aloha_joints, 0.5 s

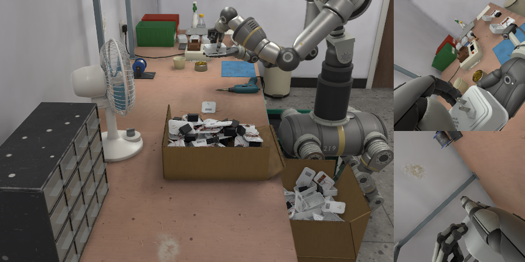R joints 10 -7 -15 98 -20 13 -171, 602 -32 983, 52 20 83, 81 18 -55, 23, tips 47 87 62, 23 120 82, 3 126 90, -15 122 82, -34 103 72. L joints 53 15 -32 96 56 -80 -36, 613 -6 962, 19 -8 -98, -23 97 -13, 51, tips 12 -5 105, 20 -69 105, 6 -69 106, -8 -37 47, -18 -35 43. Torso joints 236. Camera 791 1845 1533, -4 -88 -48, -100 5 -1
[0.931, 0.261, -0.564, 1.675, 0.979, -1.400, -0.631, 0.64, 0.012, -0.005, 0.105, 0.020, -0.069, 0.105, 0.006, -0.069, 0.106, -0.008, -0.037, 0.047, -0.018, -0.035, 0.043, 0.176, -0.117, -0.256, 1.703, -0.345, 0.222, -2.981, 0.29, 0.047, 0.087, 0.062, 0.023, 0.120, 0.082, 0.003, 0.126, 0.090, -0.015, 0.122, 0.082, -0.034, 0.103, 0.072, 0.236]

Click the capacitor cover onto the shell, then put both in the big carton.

[0.938, 0.262, -0.562, 1.685, 0.983, -1.412, -0.621, 0.45, 0.012, -0.019, 0.104, 0.019, -0.064, 0.105, 0.006, -0.062, 0.105, -0.008, -0.037, 0.047, -0.018, -0.035, 0.043, 0.176, -0.117, -0.256, 1.702, -0.345, 0.222, -2.981, 0.29, 0.047, 0.088, 0.063, 0.023, 0.120, 0.082, 0.003, 0.128, 0.086, -0.015, 0.121, 0.082, -0.033, 0.103, 0.071, 0.236]
